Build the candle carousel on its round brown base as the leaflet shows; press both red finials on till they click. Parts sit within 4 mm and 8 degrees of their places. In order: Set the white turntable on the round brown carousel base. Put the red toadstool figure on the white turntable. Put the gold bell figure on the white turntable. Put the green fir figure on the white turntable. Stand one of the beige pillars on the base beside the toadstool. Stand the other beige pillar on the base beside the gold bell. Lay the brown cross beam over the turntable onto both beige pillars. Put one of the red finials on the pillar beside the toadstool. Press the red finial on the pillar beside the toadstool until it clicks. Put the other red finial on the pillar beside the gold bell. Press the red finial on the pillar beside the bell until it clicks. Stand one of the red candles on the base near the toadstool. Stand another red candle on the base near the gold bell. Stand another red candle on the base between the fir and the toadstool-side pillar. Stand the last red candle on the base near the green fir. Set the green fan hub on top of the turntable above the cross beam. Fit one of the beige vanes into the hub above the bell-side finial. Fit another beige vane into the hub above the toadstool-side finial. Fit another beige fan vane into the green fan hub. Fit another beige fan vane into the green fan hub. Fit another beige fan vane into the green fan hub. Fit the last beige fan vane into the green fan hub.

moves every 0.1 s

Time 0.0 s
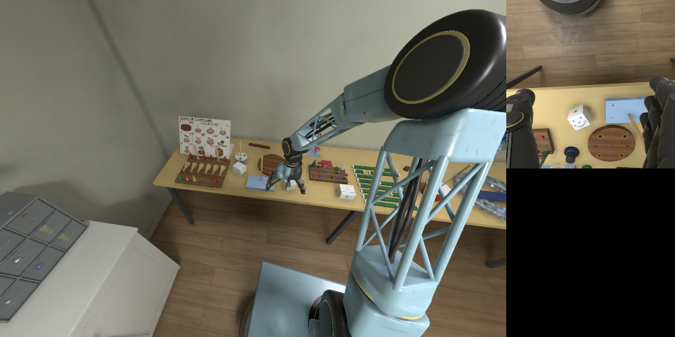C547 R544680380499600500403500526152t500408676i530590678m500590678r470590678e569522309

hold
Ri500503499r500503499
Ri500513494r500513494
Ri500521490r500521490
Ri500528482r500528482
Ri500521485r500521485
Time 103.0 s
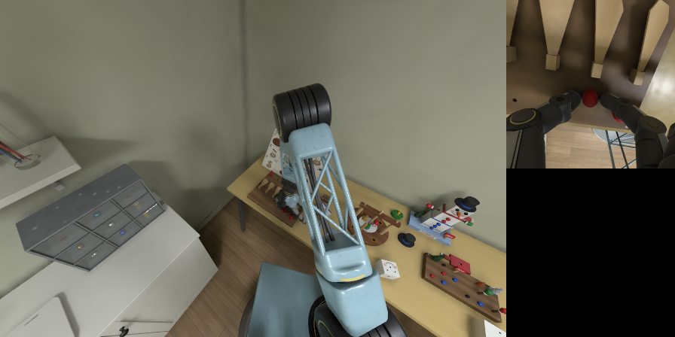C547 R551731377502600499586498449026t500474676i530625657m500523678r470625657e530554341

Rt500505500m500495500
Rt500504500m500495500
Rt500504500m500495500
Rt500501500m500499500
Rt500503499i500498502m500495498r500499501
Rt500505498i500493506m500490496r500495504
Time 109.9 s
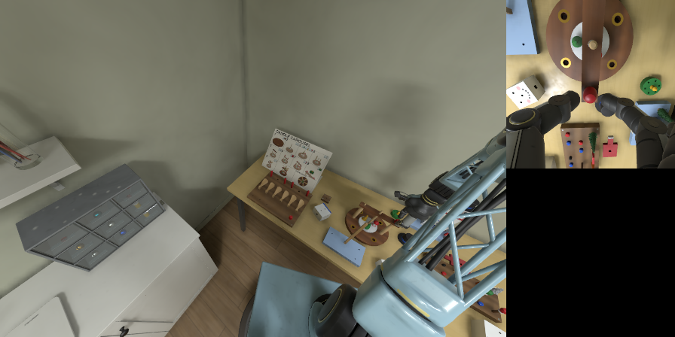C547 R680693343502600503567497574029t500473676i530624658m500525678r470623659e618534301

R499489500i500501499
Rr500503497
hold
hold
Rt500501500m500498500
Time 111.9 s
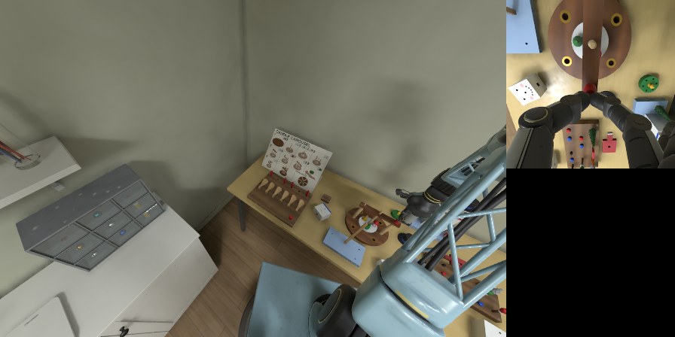C547 R680690344502600502567497575000t500488676i530624657m500508679r470621660e617533300

R503506503t500505498i500493506m500491496r500498502
R502509502t500503498m500494497r500497503
R500510500t500503499i500493506r500497503
R500510499i500493505m500493498
R500513500t500505498i500496503m500490496r500500499
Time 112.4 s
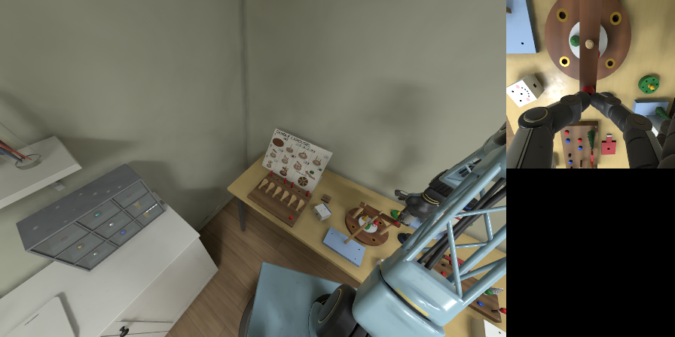C547 R682693344502600502567497574000t500488676i530616664m500508678r470616664e619535302

R500514500r500502498
R499514499i500501499r500504497
hold
hold
R499510499
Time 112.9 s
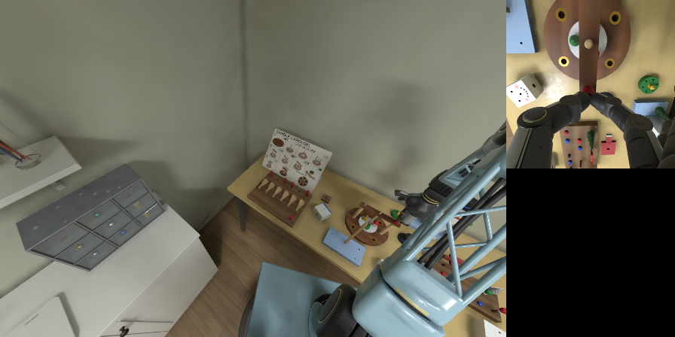C547 R682693345502600502567497574000t500488675i530615664m500509678r470618663e619535303

R498505499
R499499499i500501499
R499493500
R500493500r500501499
hold
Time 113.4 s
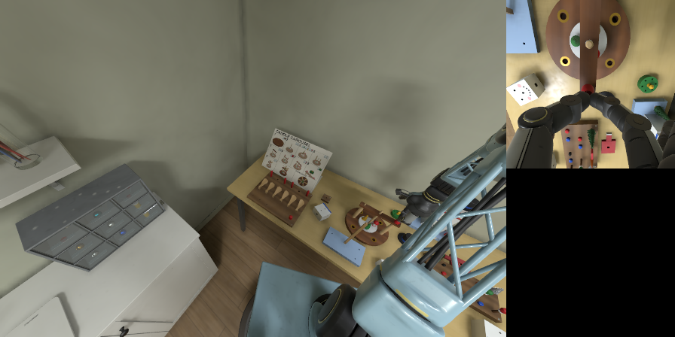C547 R681691344502600502567497575000t500488675i530616663m500507678r470619662e617534301

Rt500506498i500500501m500490496
Rt500507497i500499501m500489495r500501499
Ri500498502r500502498
Rt500501499i500500499m500496497r500504496
Rt500491500i500506495m500510499
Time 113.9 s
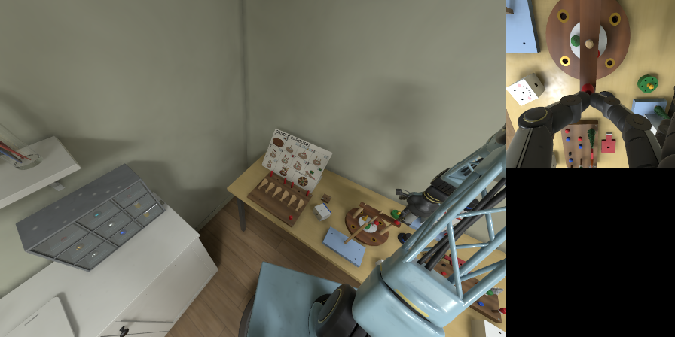C547 R681691344502600502567497574000t500488675i530615665m500507678r470616665e617534301

Rt500484500i500509493m500519500
Rt500484501i500508494m500519501
hold
Ri500501499
hold
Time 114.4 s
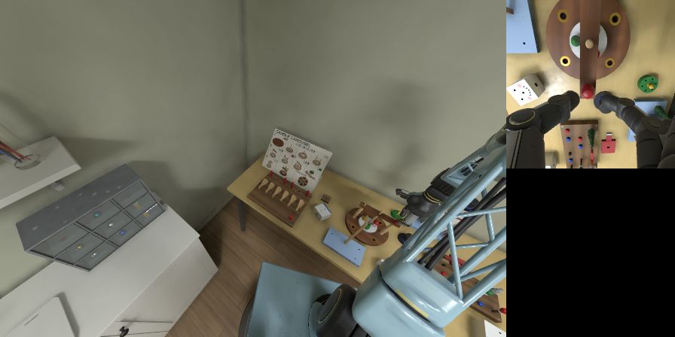C547 R681691344502600502567497575031t500472676i530624658m500526678r470616665e617534301

R500501500t500499500
R499507499i500502498
R498514498
R498515498
R499511499
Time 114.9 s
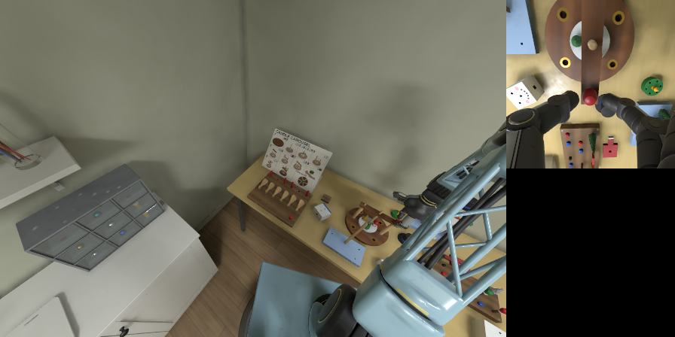C547 R680696343502600502567497574032t500471676i530623659m500527678r470616665e619536302

R500505500
hold
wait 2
Rt500504500i500502498m500496500r500509492
Rt500505500m500494500
Rt500505500
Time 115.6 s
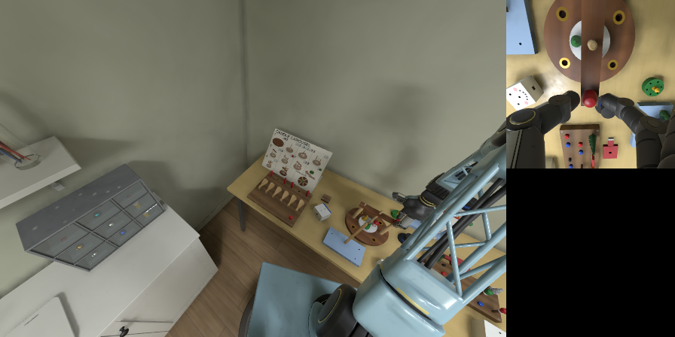C547 R680697344502600502567497574027t500474676i530622659m500524678r470618662e620536303

Rt500505500m500494500
Rt500505500m500494500
Rt500505500m500494500
Rt500502499m500497498
Rt500504498i500501499m500493497r500502498
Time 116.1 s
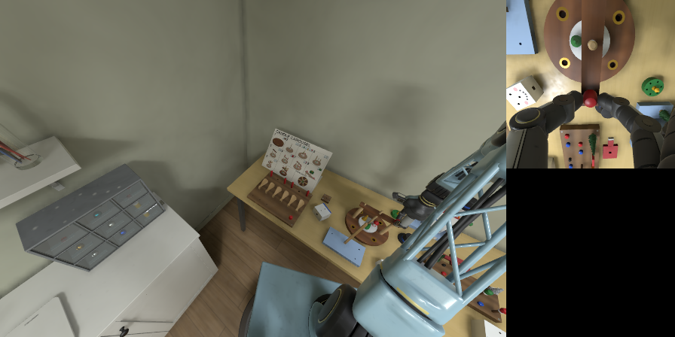C547 R680697344502600502567497574019t500478676i530622660m500520679r470620661e620536303

Rt500507497i500496503m500488495r500498502
Ri500493506r500494505
R500499500t500508497i500492506m500488495r500493505
R500497500i500494504r500493505
R500496500i500495503m500488496r500494504
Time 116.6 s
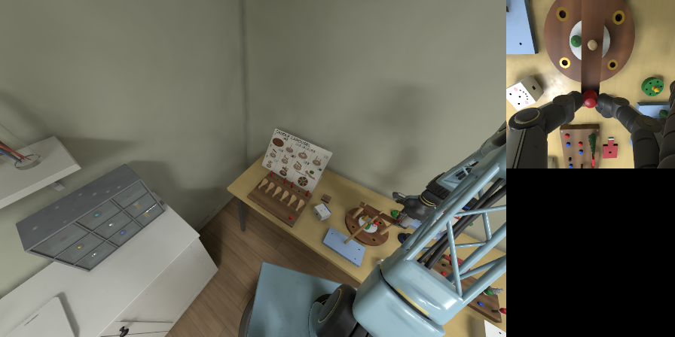C547 R680696344502600502567497575017t500478676i530611668m500518678r470611668e620536303

Ri500494504r500493504
Ri500492505r500493504
R500500500r500493504
Rr500493504
R500501500
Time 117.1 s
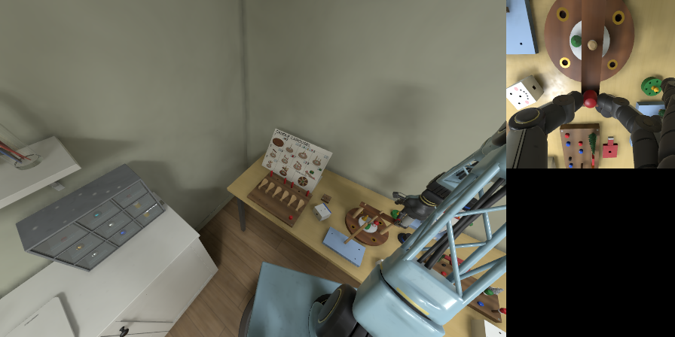C547 R680696344502600502567497574017t500478676i530603673m500519678r470602673e620536303

R500503500i500498501r500495502
R500503500
Ri500498501r500497501
Ri500498501r500496501
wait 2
Rt500504499m500494498r500501500
Rt500499500i500501500m500499500r500502499
Rm500501500
Rt500499500
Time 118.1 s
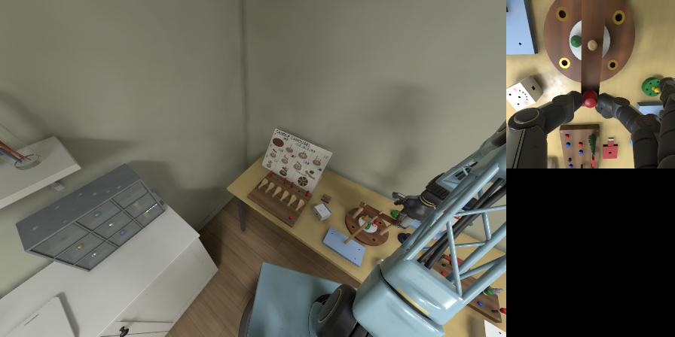C547 R680697344502600502567497574019t500477676i530601674m500519678r470595676e620536303

Rt500499500m500501500r500501500
Rm500501500
Rt500495500i500501499m500505500r500502499
Rt500493500i500509494m500507500r500513493
Rt500494500i500511493r500517490
Rt500497500i500513491r500516490
Ri500512491r500514490
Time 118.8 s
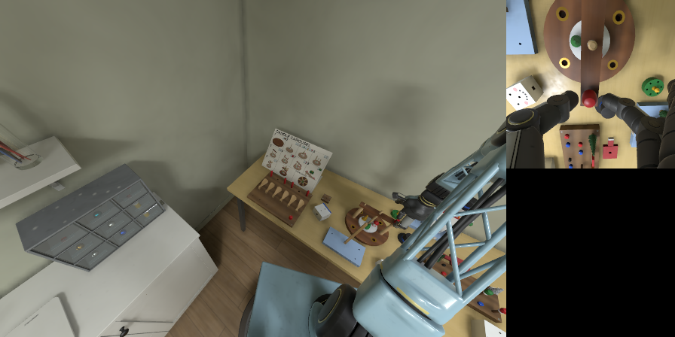C547 R680697344502600502567497574033t500470676i530611668m500527678r470611667e620536303

Ri500511492r500511492
R500496500i500510492
R500489500r500506496
R497482500r500504497
R493477501i500501499
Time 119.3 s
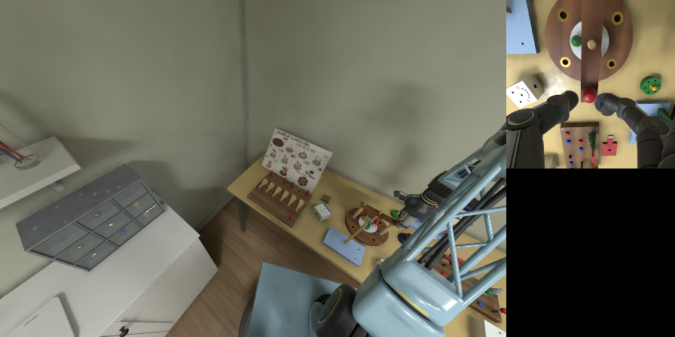C547 R680693344502600502567497574034t500470676i530624658m500527679r470624658e618534301

R482480504499502500500
R467487510499504500500
R452496514500507500500
R443502517500511500500
R439509518500515500500
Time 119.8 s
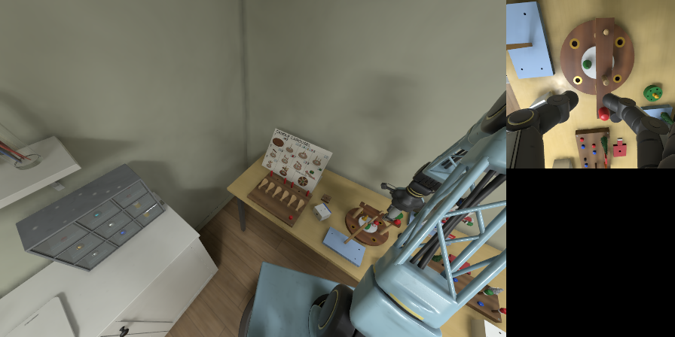C547 R664687348503600502572497569034t500470676i530624657m500527679r470625657e604528303

R438513519500518500500
R438515519500519500500
R439515518500519500500
R439517518500519500500
R438518517500519501500
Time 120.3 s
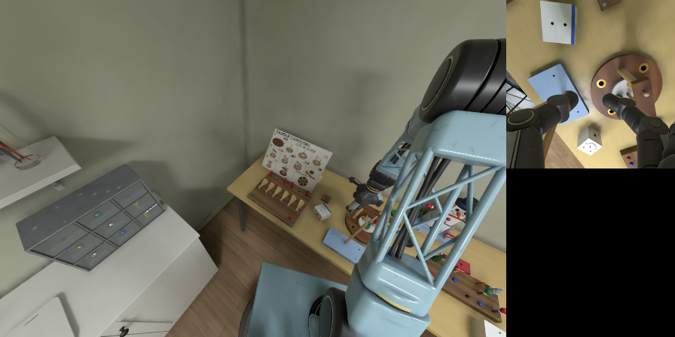C547 R629695358504600501592496538034t500470676i530624657m500527679r470625657e585528314

R439517516500519501500
R439517516500519500500
R438518514500519500500
R437519513501519500500
R439519510501519500500
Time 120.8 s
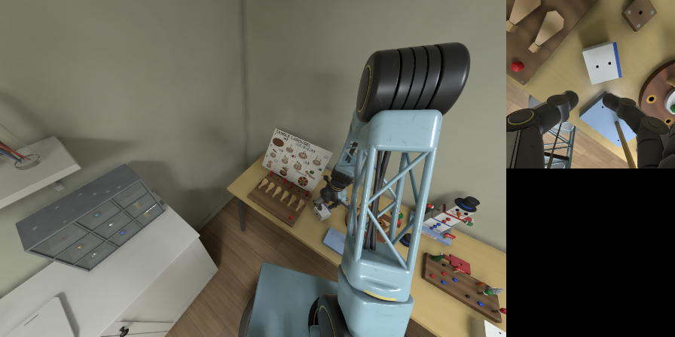C547 R596705366504600500600496503034t500470676i530624657m500527679r470625657e563532324

R438519506500519500500
R438520503500517501500
R439522498501513501500
R448524495501509500500
R459525496500505500500
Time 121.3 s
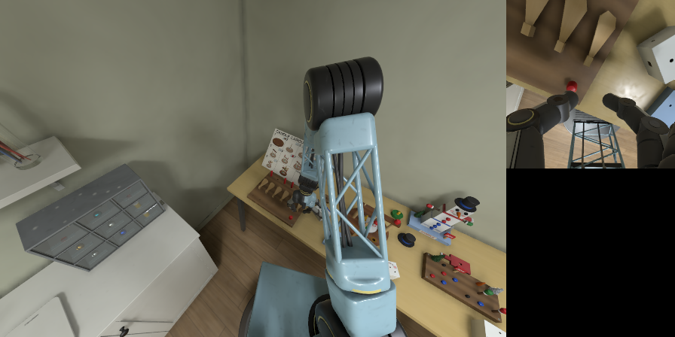C547 R565716367504600499597496475034t500470676i530624657m500527679r470625657e541540331

R474522498500503501500
R489517499
R499511499
hold
hold
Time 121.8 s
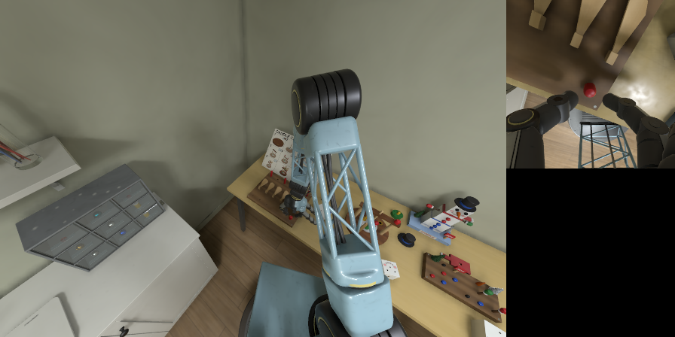C547 R558724366503600499596497473034t500470676i530624657m500527679r470625657e539545336

hold
hold
hold
R500509500
R500518500
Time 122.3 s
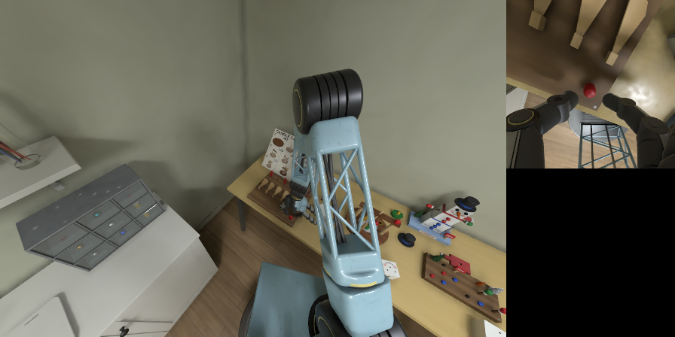C547 R558725366503600499596497473034t500470676i530624657m500527679r470625657e540546337

R500519500
R500513499
R500506499
R500502500
hold
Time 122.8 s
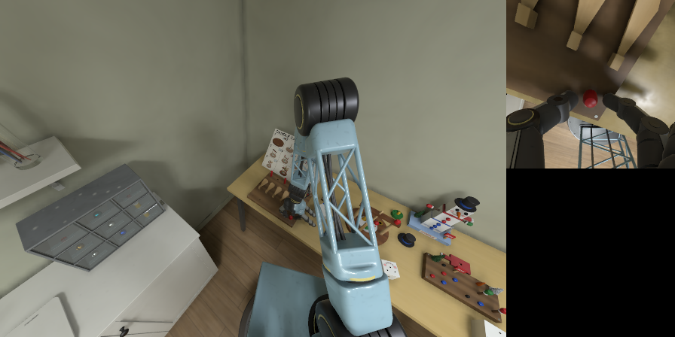C547 R558731366503600499596497473034t500470676i530624657m500527679r470625657e543550341

hold
Rt500502500m500497500
Rt500505500m500494500
hold
Rt500505500m500494500
Rt500505500m500494500
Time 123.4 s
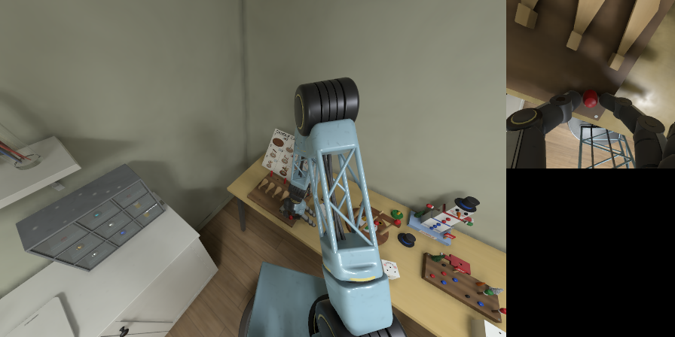C547 R558731366503600499596497473024t500475676i530624657m500522679r470625657e543550341

Rt500505500m500494500
Rt500505500m500494500
Rt500502499m500495498
Rt500505498i500496503m500491496r500497503
Rt500507497i500493506m500487494r500492507
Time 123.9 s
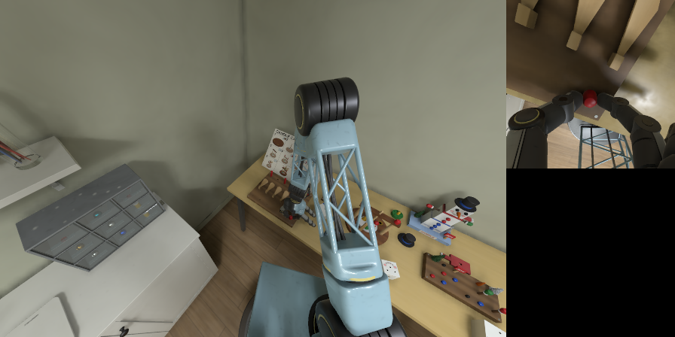C547 R558731366503600499596497473018t500477676i530622659m500518678r470624658e543550341

R500499500i500493506m500488495r500491508
R500491500t500509497i500492506m500488495r500491507
R500483499i500492506r500491507
R500485499i500492506r500492505
Ri500492505r500492505
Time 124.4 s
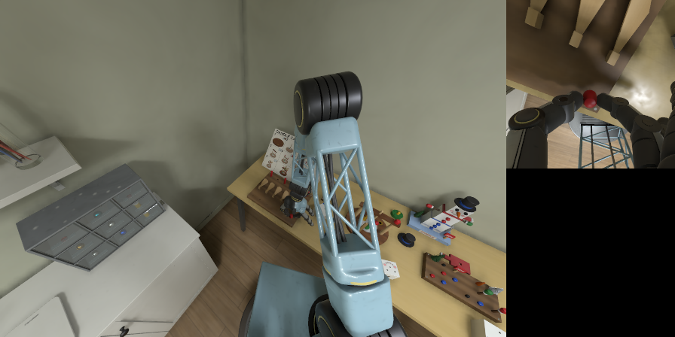C547 R558726366503600499596497473017t500478676i530611668m500518678r470610669e541547338

Ri500492505r500495503
Ri500493504r500493504
R500499500i500492504r500493504
R501494500500499500500
R505487501i500494503r500496502
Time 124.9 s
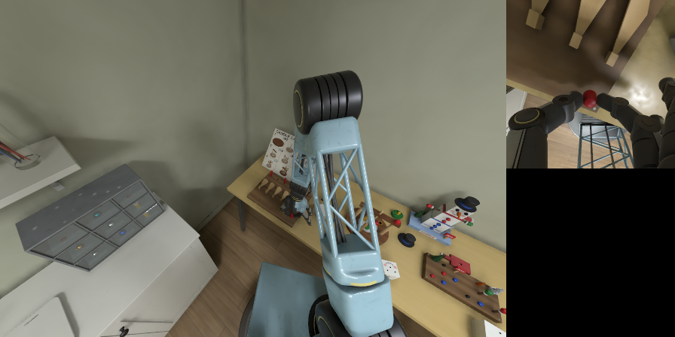C547 R559726366503600499596497473017t500478676i530601674m500518678r470601674e541546337

R517480500500497500500i500494503r500497501
R532476501500494499500
R548474501500488499500r500497501
R558474501500481500500r500496502
R563474501500476500500
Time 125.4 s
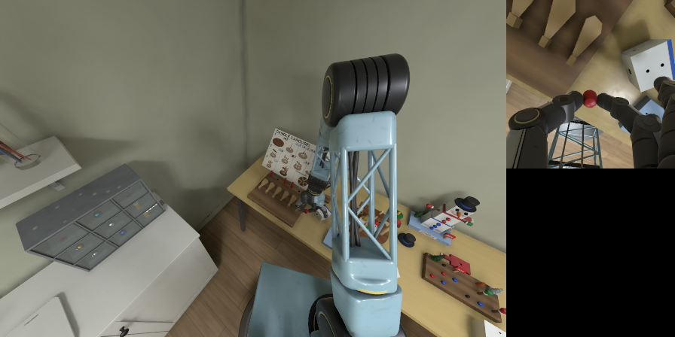C547 R577713366504600500600496491017t500478676i530595676m500518678r470597675e552537330

R564475502500475499500
R562476502500474499500
R562476501499474499500
R562477501500475499500
R561478501500476499500
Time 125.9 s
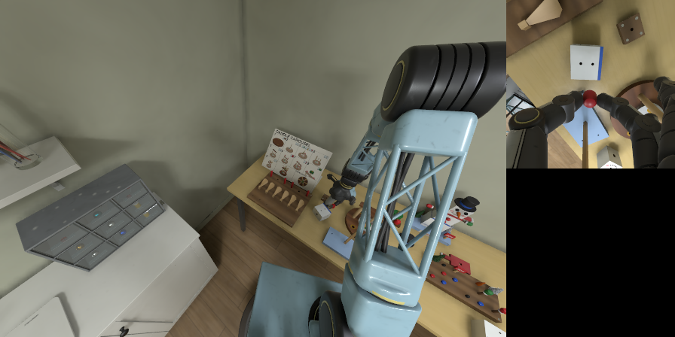C547 R610701367504600502593496537017t500478676i530595676m500518678r470595677e575530320

R559479501500476500500
R558480501500476500500
R559482501500479499500
R559483502501483499500e531502489
R551489502501488500500e527505494
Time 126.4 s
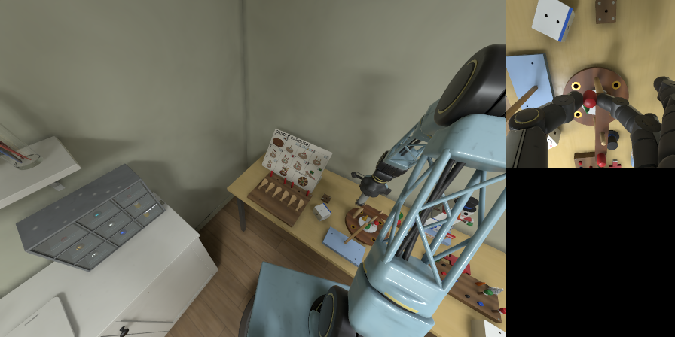C547 R641690368503600504570495571017t500478676i530595676m500518678r470594677e595529311

R538497501500494500500e521507498
R522505500e514508503
R509509501
R501508501
R500504501
